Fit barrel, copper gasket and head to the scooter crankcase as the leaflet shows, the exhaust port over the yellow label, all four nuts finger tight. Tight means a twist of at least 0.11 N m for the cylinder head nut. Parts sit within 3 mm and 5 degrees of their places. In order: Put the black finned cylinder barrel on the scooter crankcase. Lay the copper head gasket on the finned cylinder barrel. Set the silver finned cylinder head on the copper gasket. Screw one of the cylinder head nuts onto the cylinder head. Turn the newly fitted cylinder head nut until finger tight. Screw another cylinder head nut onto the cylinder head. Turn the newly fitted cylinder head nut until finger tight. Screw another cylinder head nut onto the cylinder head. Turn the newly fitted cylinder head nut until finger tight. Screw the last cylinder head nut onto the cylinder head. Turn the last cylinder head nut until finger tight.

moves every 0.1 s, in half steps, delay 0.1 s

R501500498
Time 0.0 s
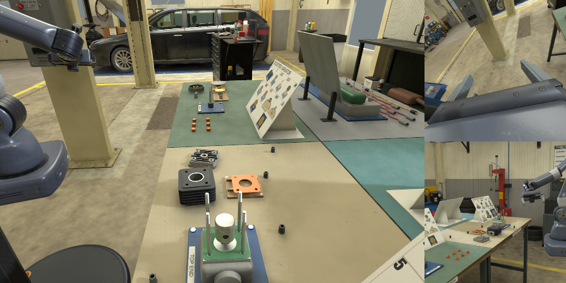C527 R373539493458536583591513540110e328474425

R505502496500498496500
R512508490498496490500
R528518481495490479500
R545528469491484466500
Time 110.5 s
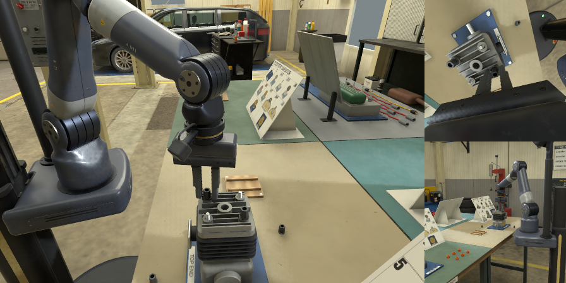C527 R495581353499600501401499489020e434479391

R500500500498464499500
R499500502500486500500
hold
R499500502500500500500
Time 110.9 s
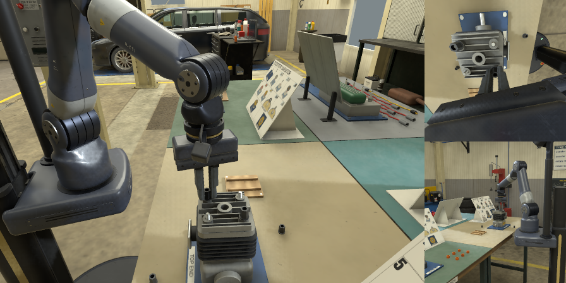C527 R495581353499600501404499472013e434479391

hold
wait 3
R500500500500530500500
R500500500500562500500
R500500500500586500500
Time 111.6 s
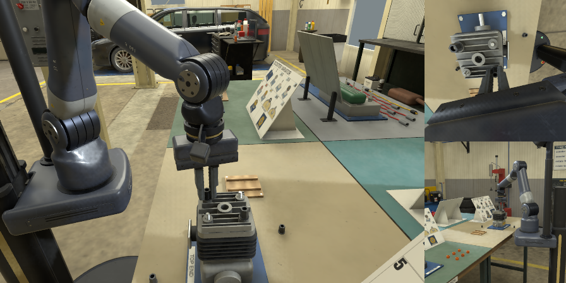C527 R495581353499600501401499488012e434479391

R499500502500606500500
R497500501499614502500
R497500501499614502500
R497500501499614502500
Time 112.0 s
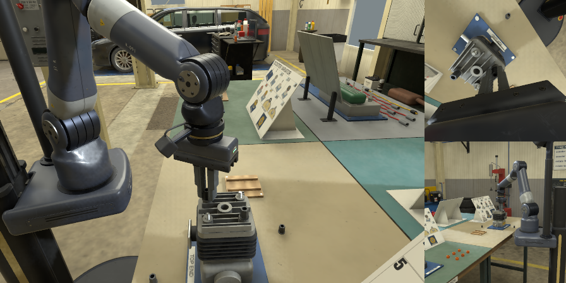C527 R496581353499600501429499570012e434479391

R497500501499616502500
R497500501499614502500
R497500501499614502500
R496500503499616502500
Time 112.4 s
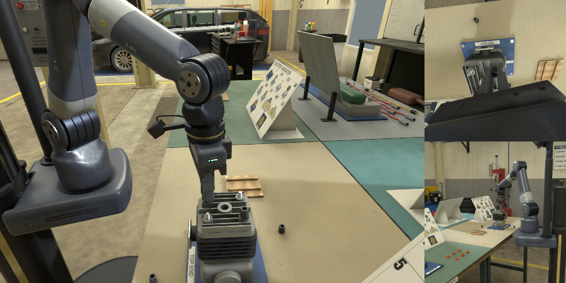C527 R496581353499600501509500600012e435479391

R496500503500614500500
R496500503500616500500
R498500504500614500500
R498500504499616502500
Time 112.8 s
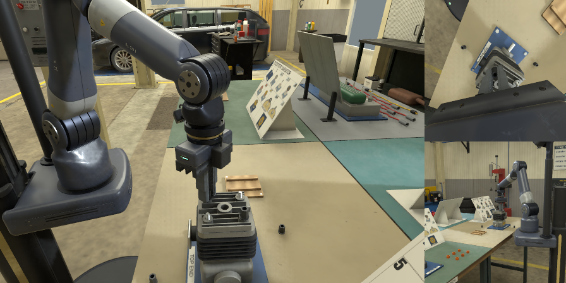C527 R496581352499600501575500566012e435479391

R498500504499616502500
R498500504500614500500
R498500504500614500500
R498500504500616500500
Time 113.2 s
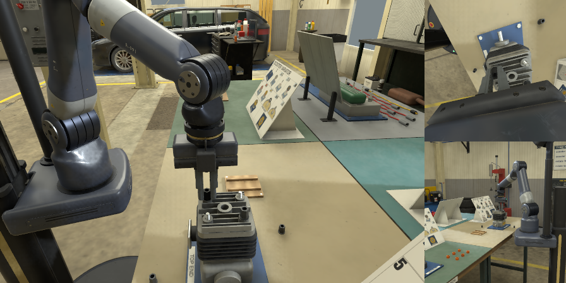C527 R495581352499600501599501484012e435479391

R498500504500614500500
R498500504500614500500
R501500503499614502500
R501500503499614502500
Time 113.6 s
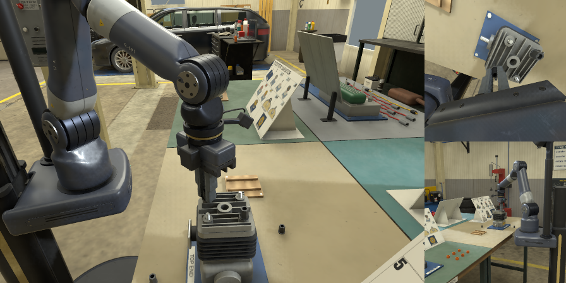C527 R495581353499600501541501409012e435479391

R501500503500610500500
R501500503500586500500
R499500502500552500510
R499500502500526500508
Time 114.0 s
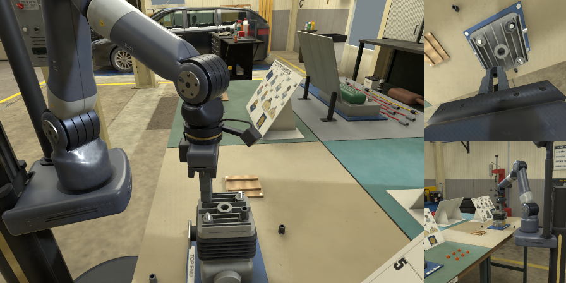C527 R495581353499600501483501402013e435479391

R500498500500506500500
R500498500500478500500
R500500500500452500500
R499500502501422498500
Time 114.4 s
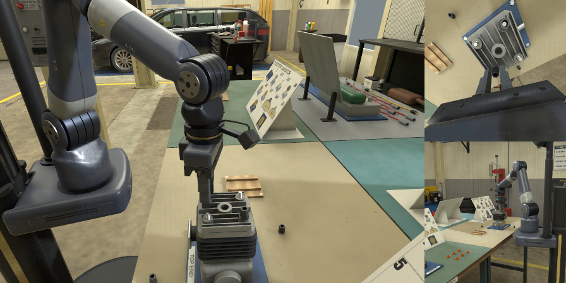C527 R495581353499600501487501401020e435479391

R499498502501396498500
R500498500500388500500
R500500500500388500500
R500500500501386498500
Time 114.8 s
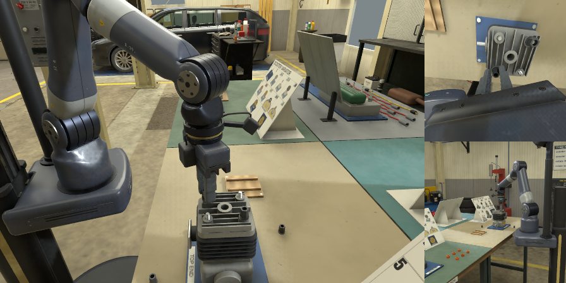C527 R496581353499600501560501420020e435479391

R498500499501384498500
R497500501500386500500
R499498502500386500500
R500498500502386501500
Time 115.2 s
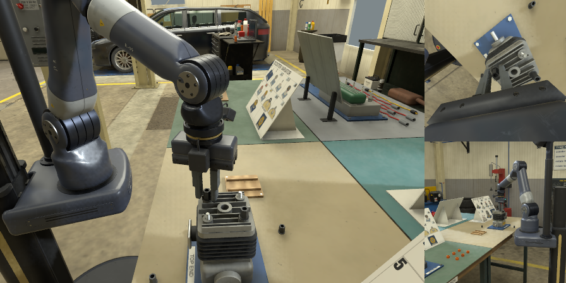C527 R495581353499600501600501506020e434479391

R500500500502386501500
R498500499500384500500
R497500501501386498500
R499500502501386498500
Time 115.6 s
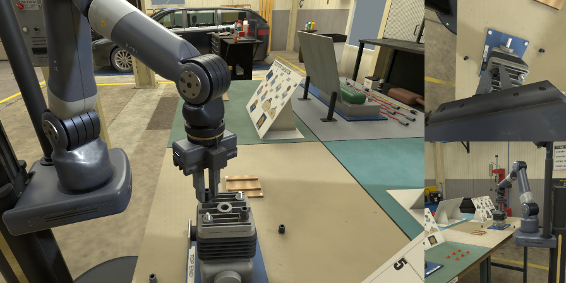C527 R495581353499600501568500573020e435479391

R500498500500386500500
R500498500500386500500
R500500500500386500500
R498500499500386500500
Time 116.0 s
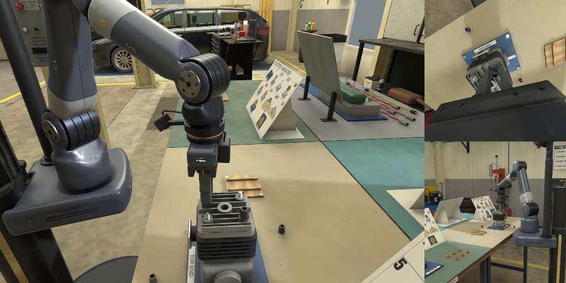C527 R495581353499600501477499597020e435479391

R498500499500384500500
R500498500500384500500
R499498502502384501500
R499500502502386501500
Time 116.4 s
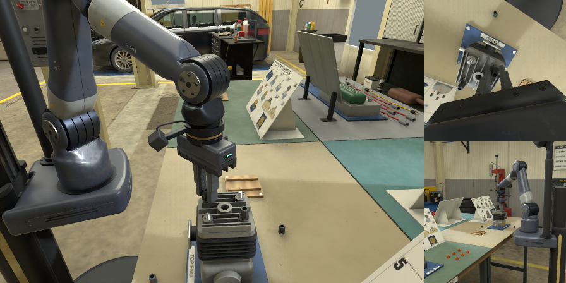C527 R495581353499600500416499554020e435479391

R500500500501390498500
R500500500501410498500
R498498499500438500479
R498500499500466500500
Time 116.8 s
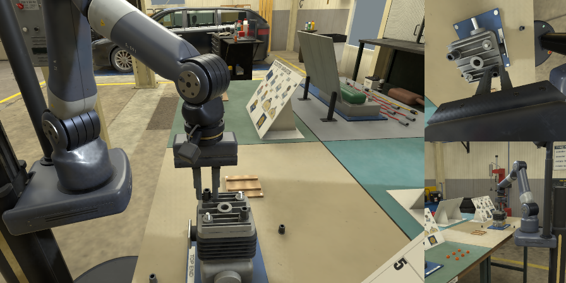C527 R495581353499600501402499479017e435479391

R500500500500486500500
R499500502500496500500
hold
hold
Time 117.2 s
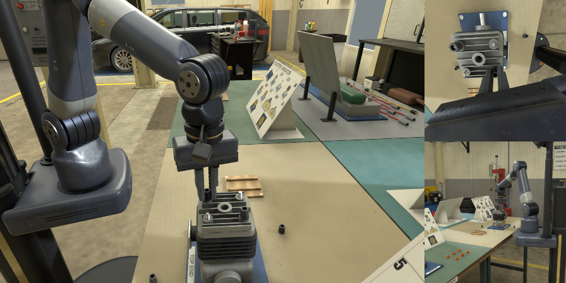C527 R495581353499600501404499473012e435479391

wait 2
R499500502500530500500
R499500502500562500500
R499500502500588500500
R499500502499608502500
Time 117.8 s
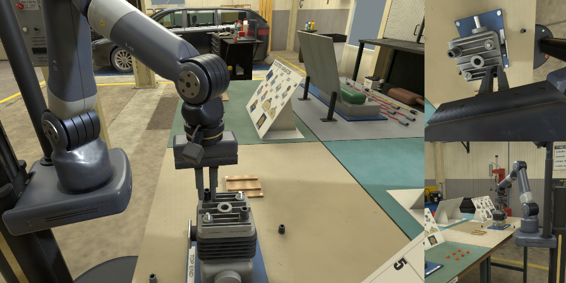C527 R495581353499600501400499504012e435479391

R499500502499614502500
R497500501499616502500
R497500501499618502500
R497500501499618502500
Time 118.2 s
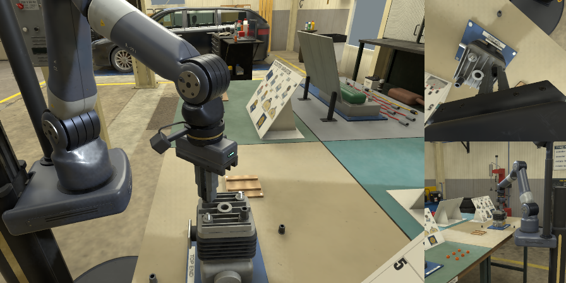C527 R496582353499600501448499585012e435479391

R497500501499618502500
R497500501499616502500
R496500503499616502500
R498500504499616502500
